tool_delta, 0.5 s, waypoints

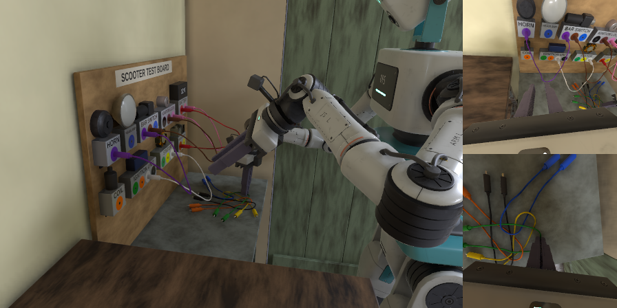R 71 567 1207, -7 100 5, 50 0 86, 2. L -23 276 729, -67 68 30, 16 -25 95, 26. Base. Camera 1320, 1 33 95, 100 -3 0

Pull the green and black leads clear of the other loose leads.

R501507487500500500498 L500500500501500501500 B500500500
